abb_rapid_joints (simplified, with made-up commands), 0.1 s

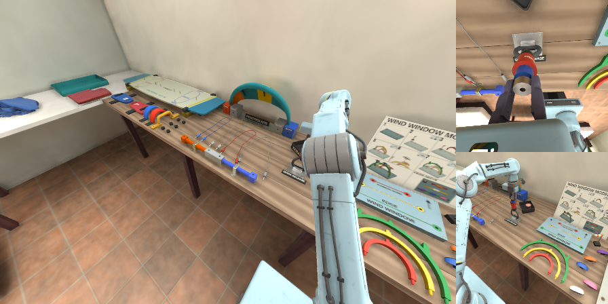R joints -41 50 -44 59 3 99 145, 647 240 1015, 0 0 -100, 15 -99 0, 27. Torso joints 468. Base. Camera 6 234 1460, 58 44 -69, 60 -80 0
MoveAbsJ [-41.4,49.8,-44.5,59.3,2.7,98.6,144.8], v10, fine, tool0;
g_MoveTo 27.0;
Set_torso [468.1];
Set_base [0.0,0.0,0.0];

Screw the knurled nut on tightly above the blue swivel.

MoveAbsJ [-41.6,49.6,-44.4,59.6,2.6,98.6,144.5], v30, fine, tool0;
g_MoveTo 42.0;
